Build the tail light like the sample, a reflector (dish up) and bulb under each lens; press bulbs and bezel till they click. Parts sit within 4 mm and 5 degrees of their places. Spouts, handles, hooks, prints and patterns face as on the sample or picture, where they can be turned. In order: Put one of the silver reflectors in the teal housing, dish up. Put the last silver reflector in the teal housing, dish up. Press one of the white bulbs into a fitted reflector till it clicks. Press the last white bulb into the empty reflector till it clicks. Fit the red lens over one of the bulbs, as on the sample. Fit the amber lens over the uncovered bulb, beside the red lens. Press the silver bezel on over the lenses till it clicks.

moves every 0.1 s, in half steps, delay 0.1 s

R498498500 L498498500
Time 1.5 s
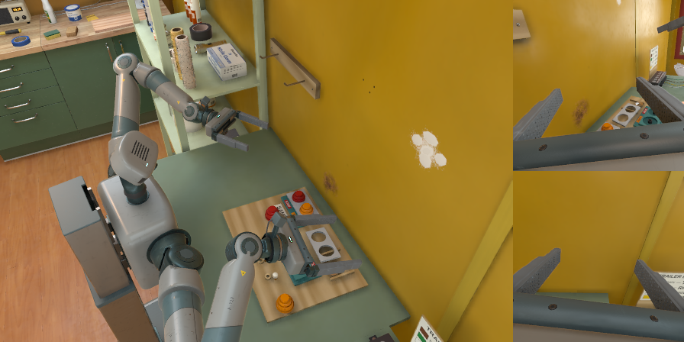C543 R542709409591529528528505404128e454722317 L488723534586507450450499414128e364698617

L498500498
L498502494500502500500
L500506486502506502500
L501512476504510504500
L503520464508516506500
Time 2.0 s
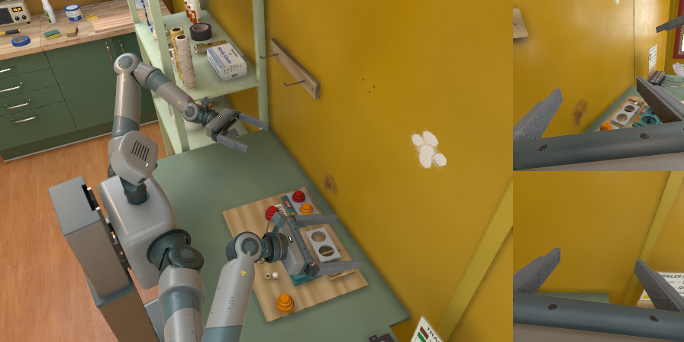C543 R542709409591529528528505404128e454722317 L488724532585508448448499415128e365698617

L503528452510522508500
L502538442512526510500
L502544434514530510500
L502552428516532512500
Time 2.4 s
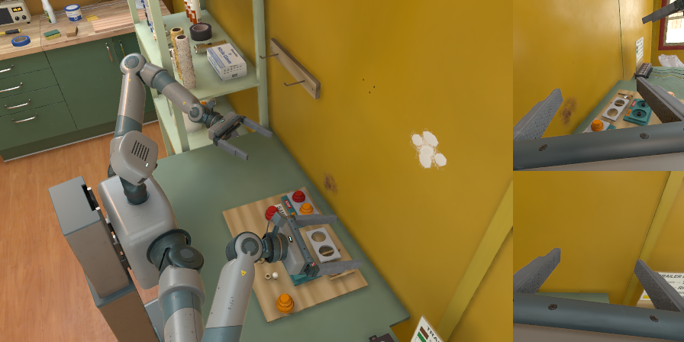C543 R542709409591529529528505404128e454722317 L489729525578515439439501421128e372699617

L498498502500500500500
hold
hold
hold
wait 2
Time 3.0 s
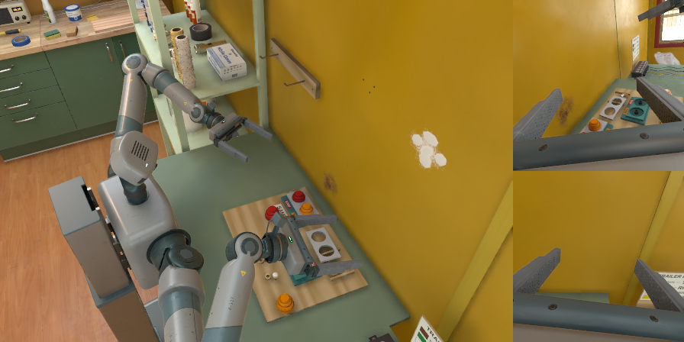C543 R542709409591529529528505404128e454722317 L489729525578515439438501421128e372699617

E513498
E538493
E572486
E605479
E630475
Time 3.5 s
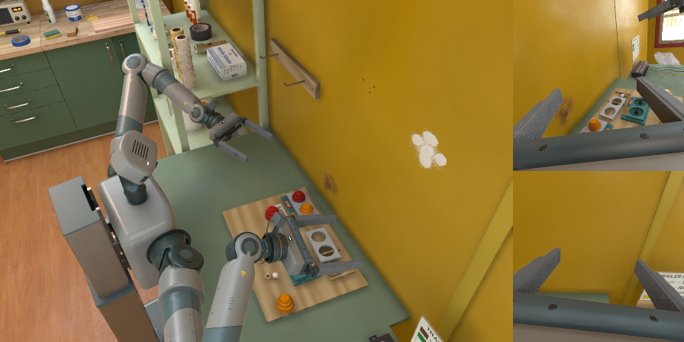C543 R542709409591529529528505404128e454722317 L489729525578515439438501421128e372699618

E641473
E638473
E621477
E592482
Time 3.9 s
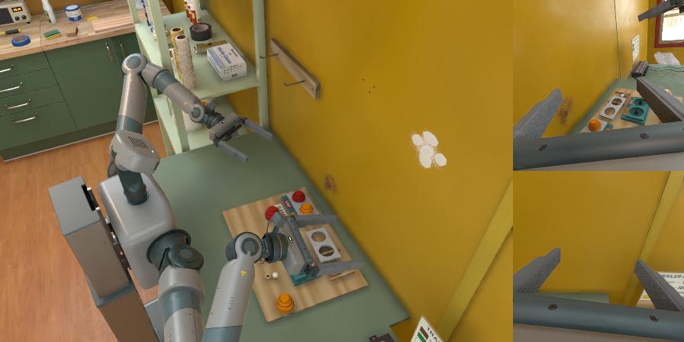C543 R542709409591529529528505404128e454722317 L489729525578515439438501421128e372699618

E555489
hold
hold
hold
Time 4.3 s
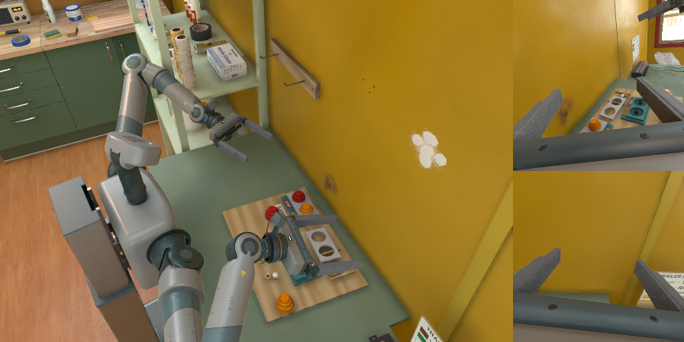C543 R542709409591529529528505404128e454722317 L489729525578515439438501421128e372699618

hold
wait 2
B500499500
B497492500
L497500499 B492480500
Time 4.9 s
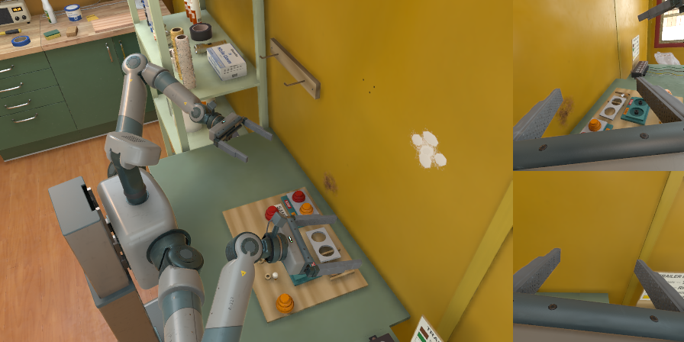C543 R542709409591529528528505404128e454722316 L489729525578515439438501421128e372699617

B486467500
B482456500
B479447500
B477442500
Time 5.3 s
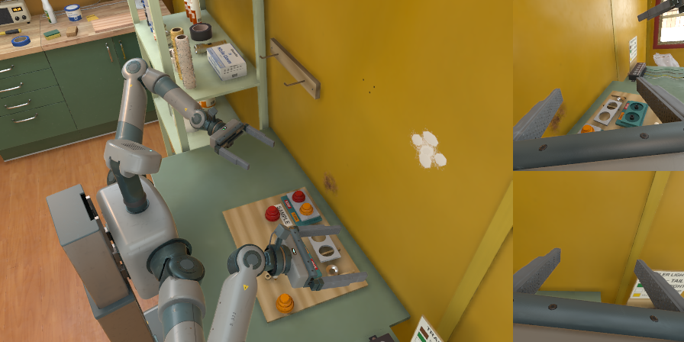C543 R545709394591529528528505404128e457722297 L491729509578515439438501421128e375699598

B477441500
B478444500
B480450500
B483459499
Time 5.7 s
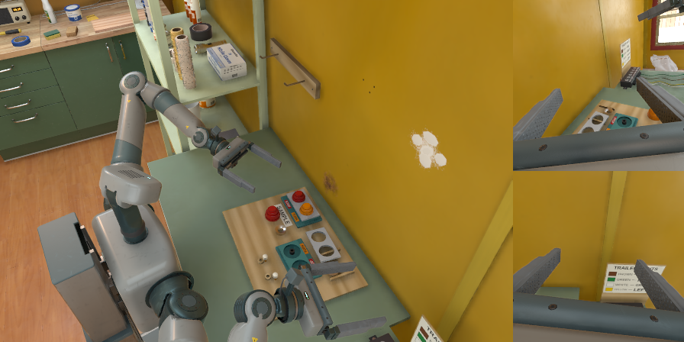C543 R549710367591529529528505404128e461722273 L496729483578515439438501421128e379699573

B488470499
B493482500
hold
hold
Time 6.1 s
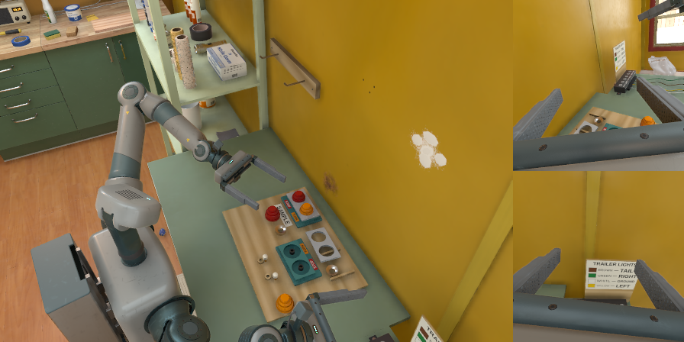C543 R551710355591529529528505404128e463722263 L498729471578515439438501421128e380700564

hold
hold
hold
hold
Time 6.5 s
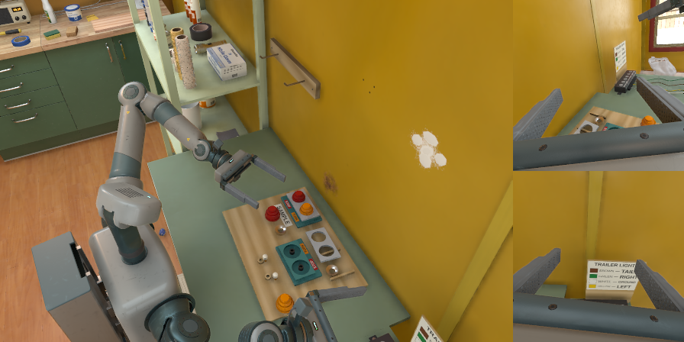C543 R551709356591529528528505404128e462722263 L498729472578515439438501421128e381699564

hold
hold
E499501
E484508
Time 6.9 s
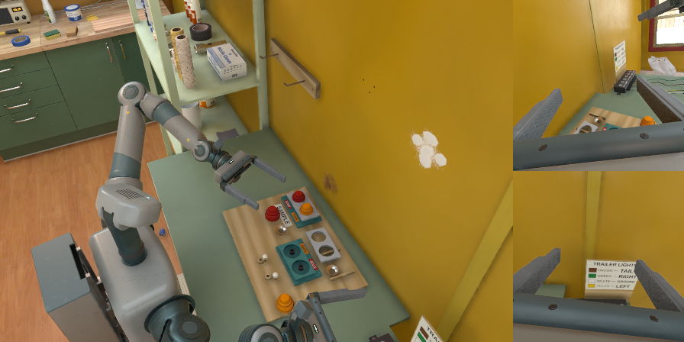C543 R551709356591529528528505404128e462722263 L498729471578515439438501421128e381699564

E458520
E431532
E418537
E428532
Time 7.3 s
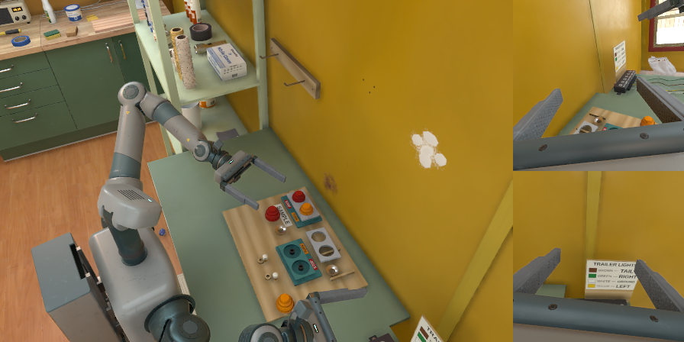C543 R551709356591529528528505404128e462722263 L498729471578515439438501421128e381699564

hold
hold
hold
hold
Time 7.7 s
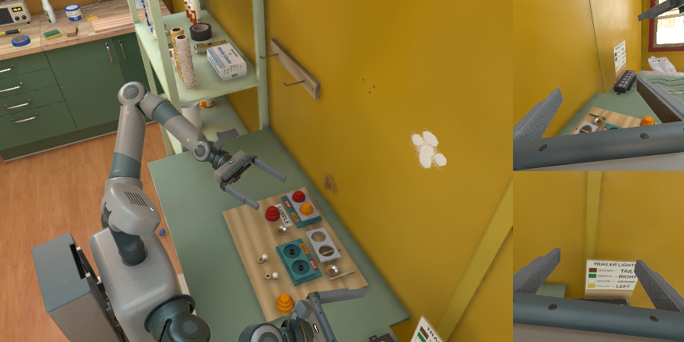C543 R551709356591529528528505404128e462722263 L498729471578515439438501421128e381699564

hold
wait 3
L497500498500502500500
L496504492502504501500
L495508487502508501500
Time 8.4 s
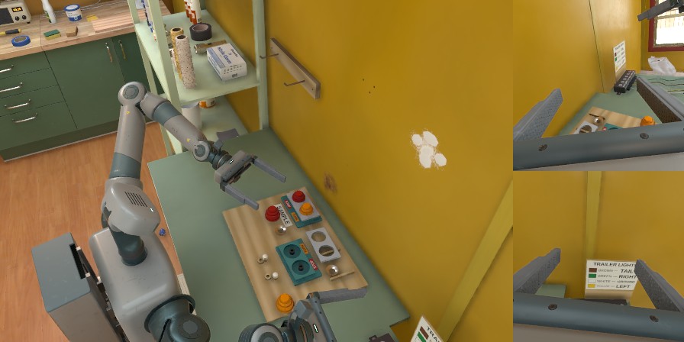C543 R551709356591529528528505404128e462722263 L498729471577515439438501422128e381699564

L493512481502512504500
L493520478504516505500
L491526474506518506500
L489532473507520507500
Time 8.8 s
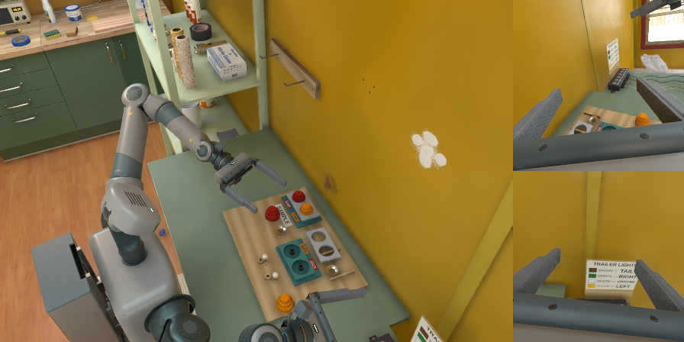C543 R551709356591529528528505404128e462722263 L497732468572518433432501426128e384703566

L488538475509522508500
L488544478512524511500e537554517
L490552483515524510500e539566521
L493558493517522511500e539572521
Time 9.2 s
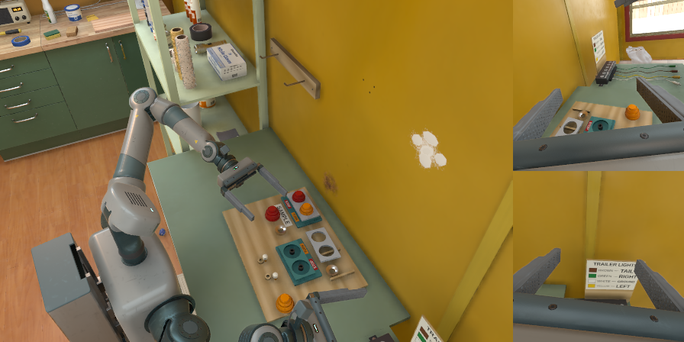C543 R551709356591529528528505404128e462722263 L496738464563525426424501435128e389710568

L496564502517520511500e537576520
L499570512518516512500e537580517
L503574521520512513500e532584517
L505576532522508515500e529586515
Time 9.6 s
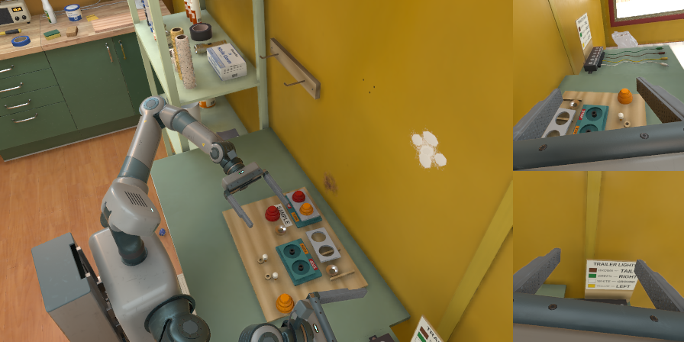C543 R551709356591529528528505404128e462722263 L496749465553536424418502443128e395721571

L510578543522504515500e525588512
L515580553522500515500e519584511
L516580562520496516500e516586508
L517578567520492516500e514578504
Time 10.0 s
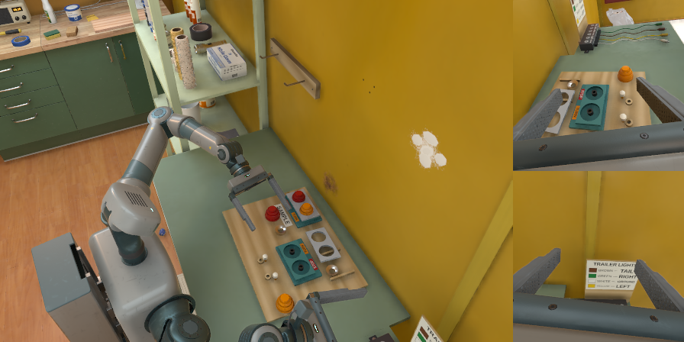C543 R551709356591529528528505404128e462722263 L498761472549549428417502445128e398735573

L517576572520490516500e509578504
L517572572519488515500e508570503
L515566571517486514500e506568499
L511558566515486513500e500554500
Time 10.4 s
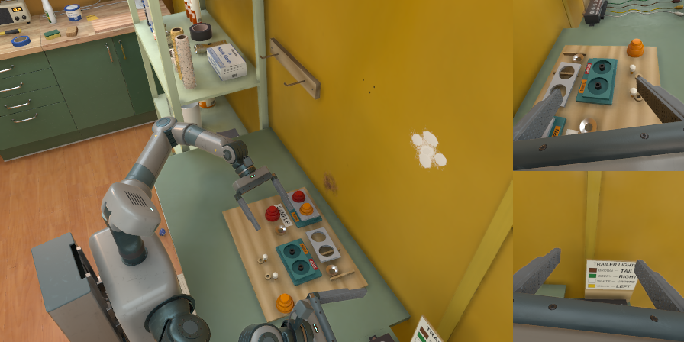C543 R551709356591529528528505404128e462722263 L501773483548560436420501440128e399746574

L509552559514486512500e501548498
L507542551511488509500e498536499
L505532539507490507500e498532499
L503522528506494506500e497522501
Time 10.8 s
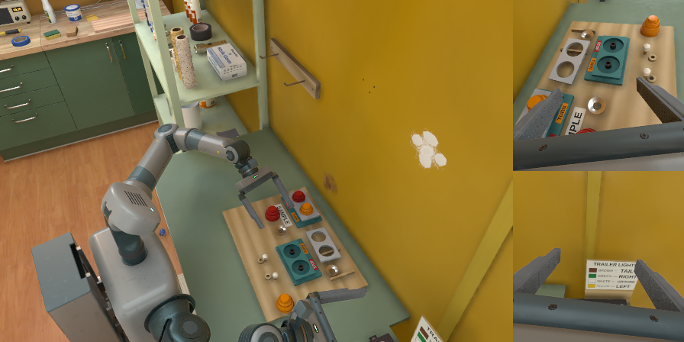C543 R551709356591529528528505404128e462722263 L502780491549566443424500435128e399753573

Le500514500
hold
hold
hold
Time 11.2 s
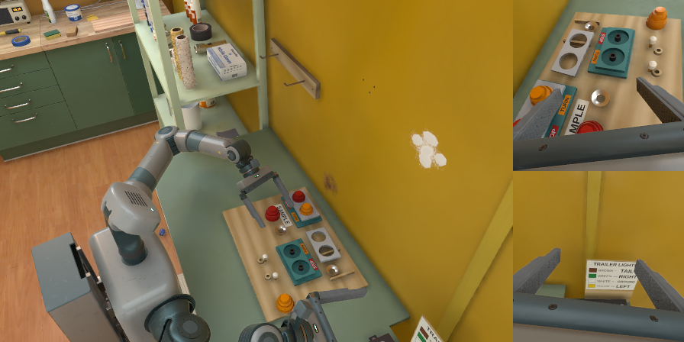C543 R551709356591529528528505404128e462722263 L502782493548568444425500434128e399754573

L497498501
hold
hold
L494496501
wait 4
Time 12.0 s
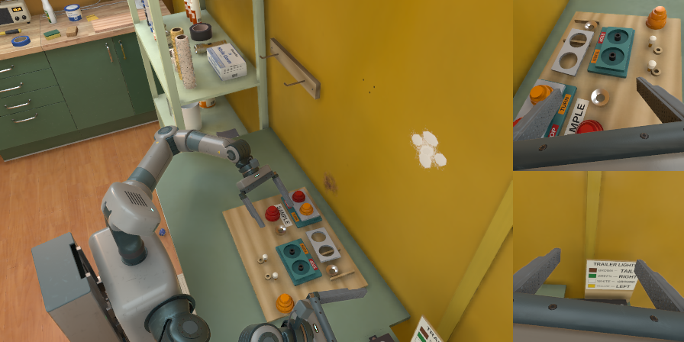C543 R551709356591529528528505404128e462722263 L502782493548568444425500434128e398754573

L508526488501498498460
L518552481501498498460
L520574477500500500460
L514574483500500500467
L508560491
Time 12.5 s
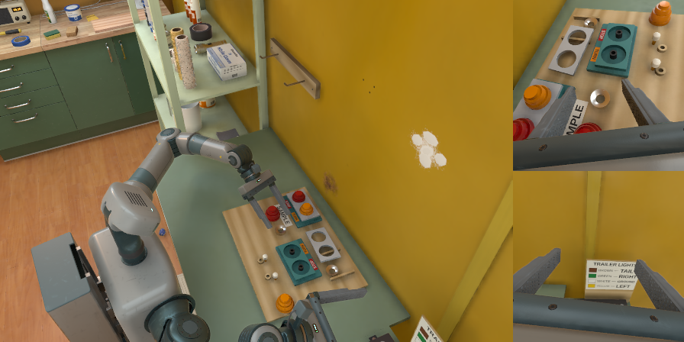C543 R551709356591529528528505404128e462722263 L504789491548568445425500434064e401759572

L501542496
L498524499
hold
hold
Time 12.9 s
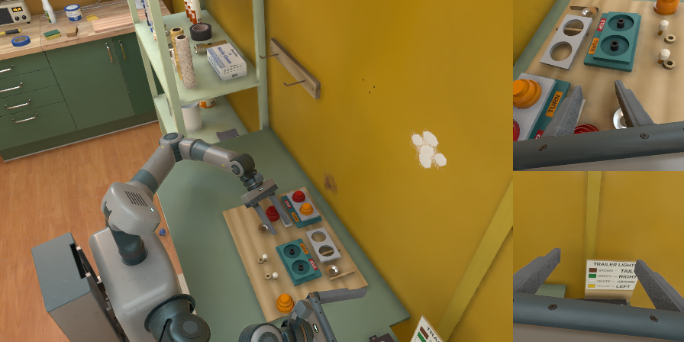C543 R551709356591529528528505404128e462722263 L505796490549568445425500434056e401762572

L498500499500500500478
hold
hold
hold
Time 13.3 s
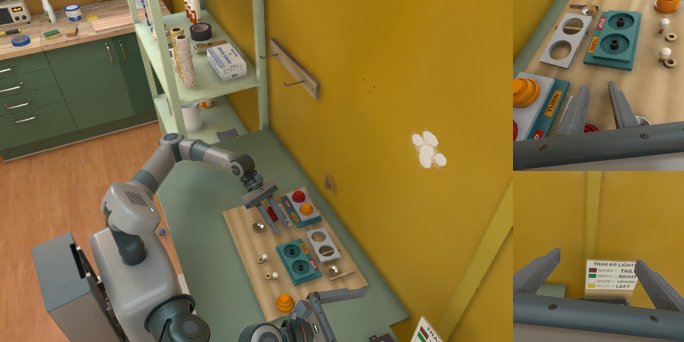C543 R551709356591529528528505404128e462722263 L505796490549568445425500434034e401762572

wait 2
L494474501
L488448504500498500522
L464424510502496501500
L437420518
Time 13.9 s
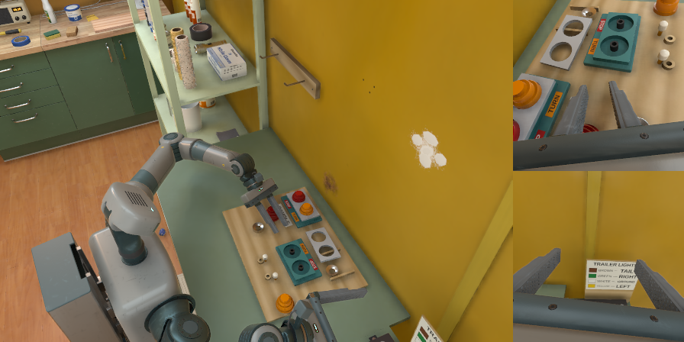C543 R551709356591529528528505404128e462722263 L504791491549568445426500433056e400759573

L407440524502496501500
L391468530502496501500e391470516
L397502527502496501500
L419522520
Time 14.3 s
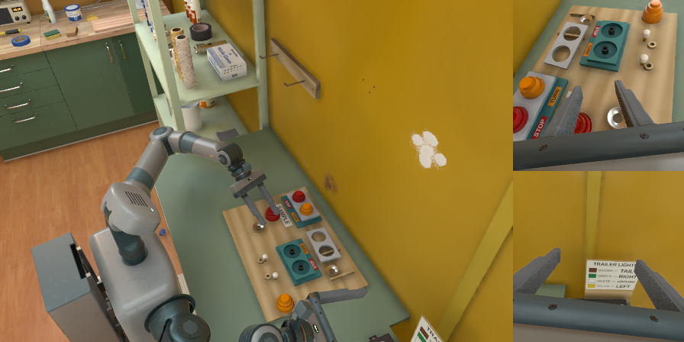C543 R551709356591529528528505404128e462722263 L491784494550569447427500432056e386754575

L451524513
hold
hold
hold
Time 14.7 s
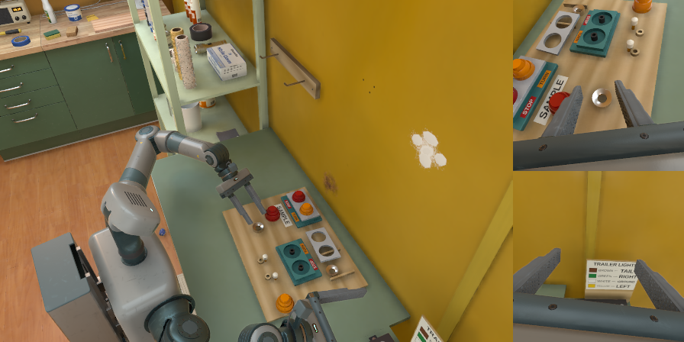C543 R551709356591529528528505404128e463722263 L484787496550569448428500431056e379755575

L496500499
hold
L498502499500498500500
L503516492
L509532487
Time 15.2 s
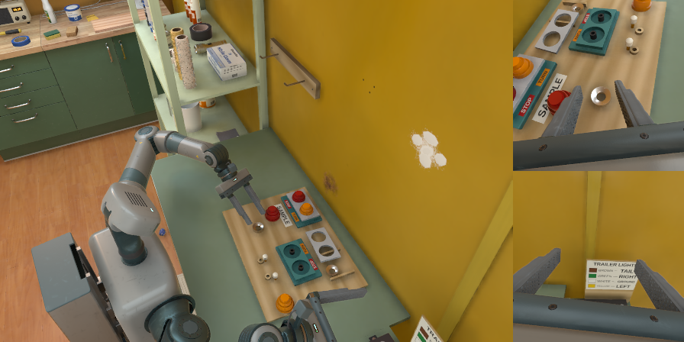C543 R551709356591529528528505404128e463722263 L484788496550569448428500431056e379755575

L507544486
L507546490
L502538494
L499526497
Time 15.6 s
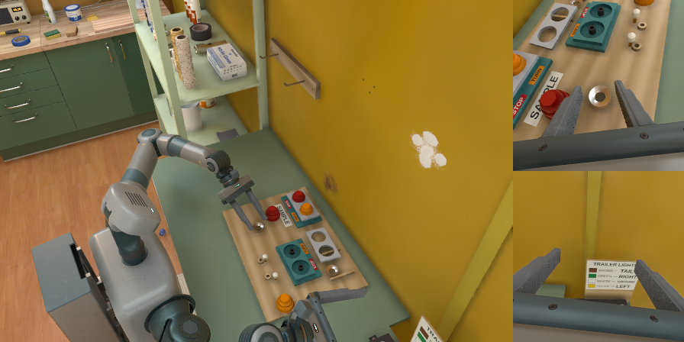C543 R551709356591529528528505404128e463722263 L485794494550569448428500430056e380758575

hold
hold
hold
L500500500500500500478
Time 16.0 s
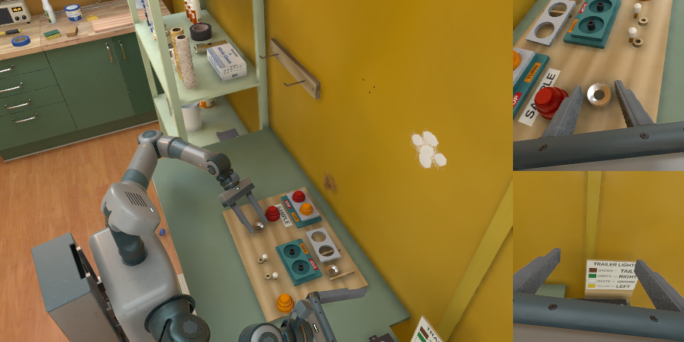C543 R551709356591529528528505404128e463722263 L485796494550569448428500430056e380759575

hold
hold
L498498499
hold
L498498499500500500494
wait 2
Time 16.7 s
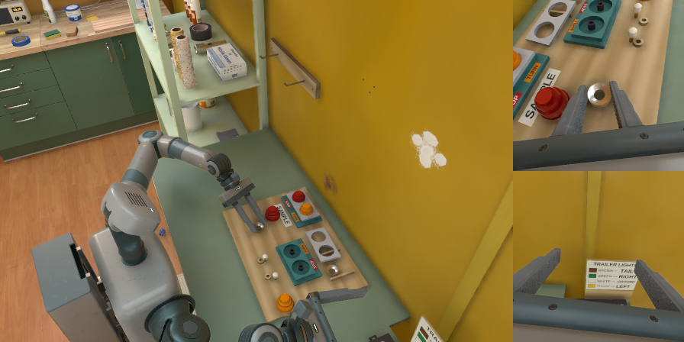C543 R551709356591529528528505404128e463722263 L485796494550569448428500430039e380759575

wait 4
L502474494500502500500
L509448487
L527426463500504500500e566466499
L544420438
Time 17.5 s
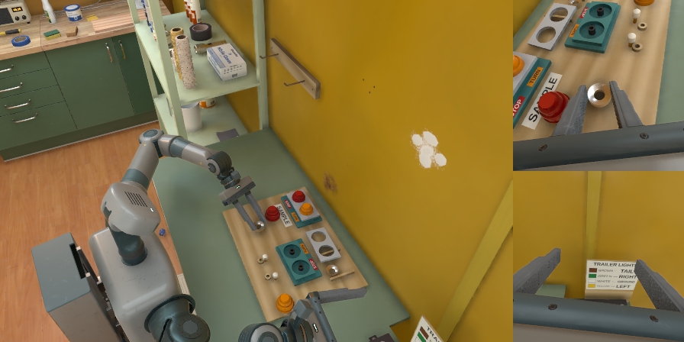C543 R551709356591529528528505404128e463722263 L487791492550569448428500431039e384757575

L564432413500504500500
L574450398500504500500
L582468389500504500500
L584482386501504498500e655486455
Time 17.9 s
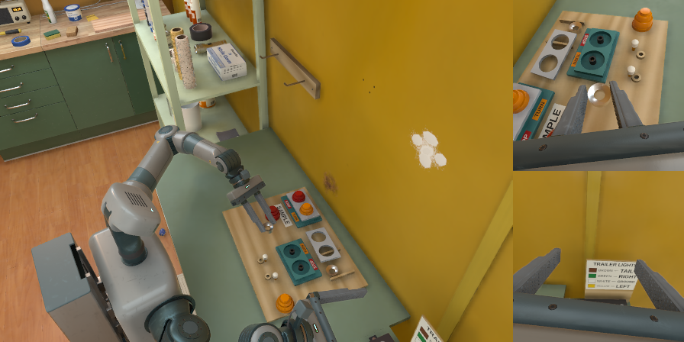C543 R551709356591529528528505404128e463722263 L497782478548570447426499433039e405753572

L585490381499504497500
L585494381499504497500
L585502381498504499500
L580510388498504499500
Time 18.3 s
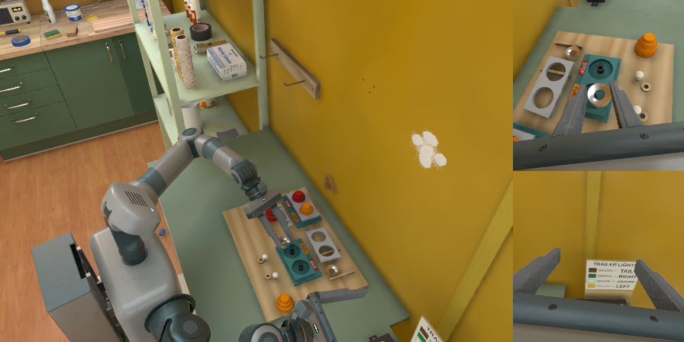C543 R551709356591529528528505404128e462722263 L511781460547570445424500435039e429752563

L565528411498504499500e596516439
L542542437
L522538467499502497500
hold
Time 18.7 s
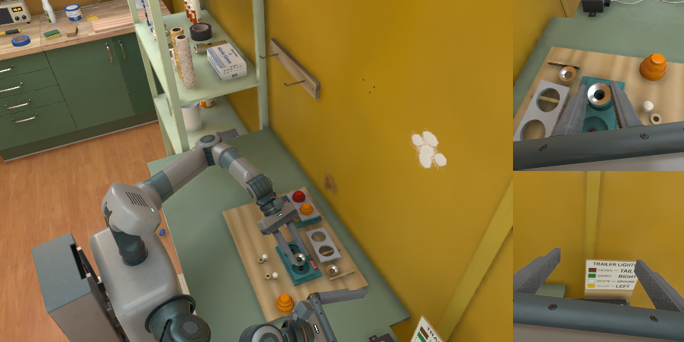C543 R551710356591529528528505404128e462722263 L520786448546569444423499436039e441755555

hold
hold
hold
L498498499
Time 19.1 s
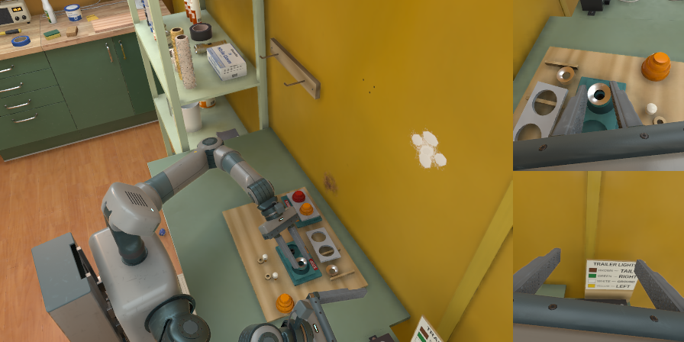C543 R551709356591529528528505404128e462722263 L520788448546569444423500436039e442756554

hold
L497504501
L497510501
L497516501
L497518501
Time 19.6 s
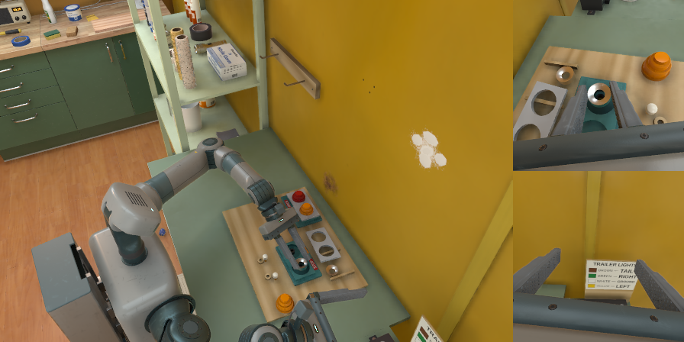C543 R551709356591529528528505404128e462722263 L520789448546569444423500436039e442757554

L497514501
hold
L497502501502500501500
hold
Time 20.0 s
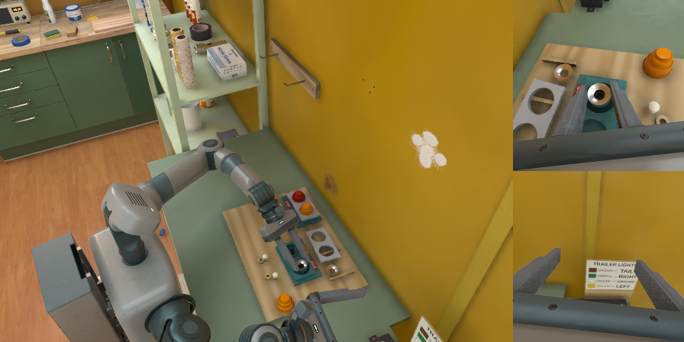C543 R551709356591529528528505404128e462722263 L520791448546569444423500436039e442758554

hold
hold
L497506501
L497512501498500499511
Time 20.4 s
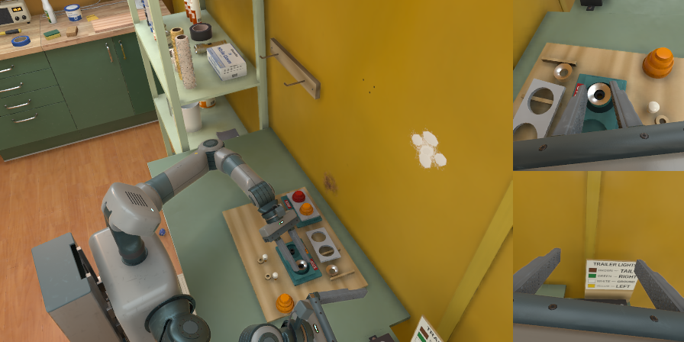C543 R551709356591529528528505404128e462722263 L520792448546570445423500436044e442758554

hold
hold
hold
L497500501
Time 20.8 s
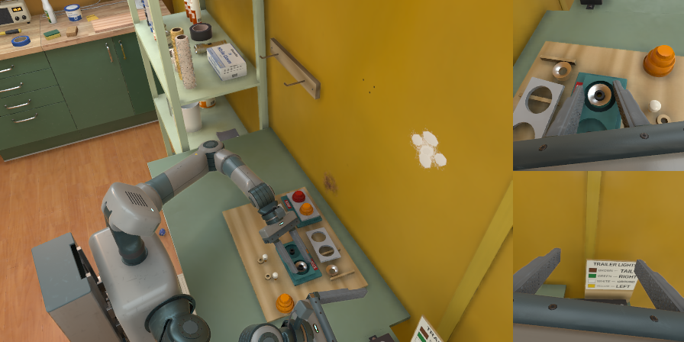C543 R551709356591529528528505404128e462722263 L520793448546569444423500436050e441759554

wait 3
L504480501503500502500
L517464500505498503500
L546452500507496504500
L573456499507496504503
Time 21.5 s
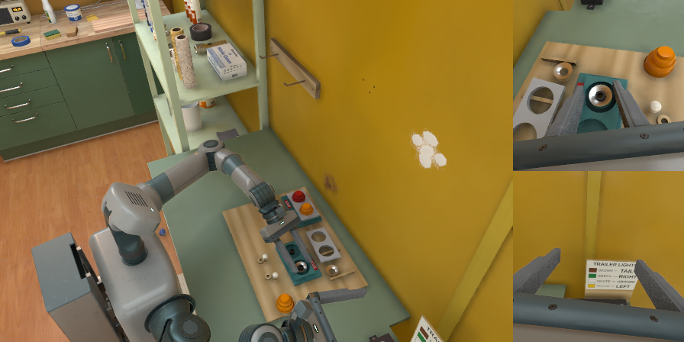C543 R551709356591529528528505404128e462722263 L522790448545570445423500436050e444756553

L595470499506496506500
L605484498506496506500
L595500499507496504500
L578508499507496504500
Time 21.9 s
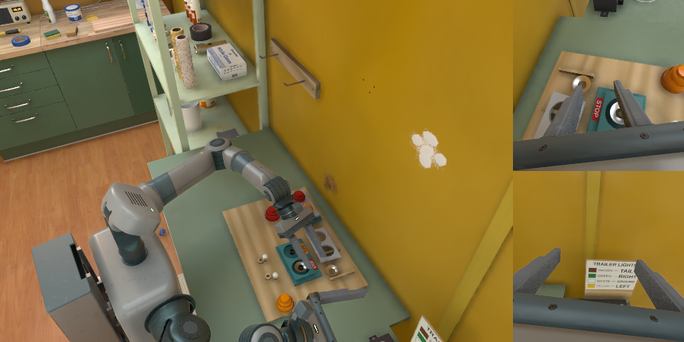C543 R551709356591529528528505404128e462722263 L536786447544574448424499435053e454751545

L548510501
hold
hold
L500500500501498498500
